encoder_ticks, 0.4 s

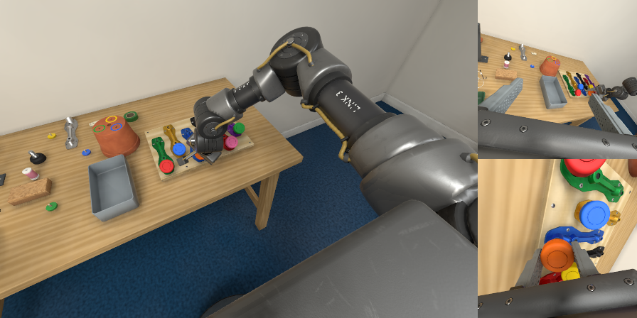R joints 95 14 -125 93 -46 -31 -133, 645 -133 56, 57 2 -82, 71 48 51, 47. L joints -19 61 64 142 -65 4 -64, 414 412 350, 84 -44 -31, -37 -89 25, 110. Torso joints 746. Base. Camera 120 -35 623, 59 -28 -76, -44 -90 0
3132,2210,620,3110,1521,1700,536,47,1833,2747,2771,3666,1305,2099,1320,110,746,0,0,2048

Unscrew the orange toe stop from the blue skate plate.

3169,2177,547,3114,1564,1725,217,36,1834,2747,2771,3665,1305,2099,1320,110,746,0,0,2048
